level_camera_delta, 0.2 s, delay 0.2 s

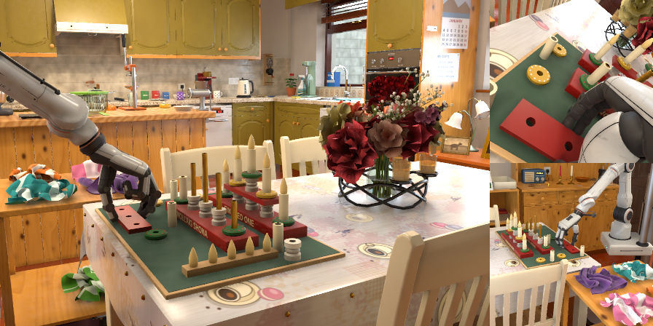R -304 335 1151, 0 100 0, 88 0 47, 51, tips 21 30 176, 34 102 178, 9 102 177, -14 57 89, -30 56 80. Camera 1136, 0 18 98, 100 1 0

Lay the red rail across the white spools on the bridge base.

R509471495500500500485t501517497i499491499m500491498r500501495l501501496
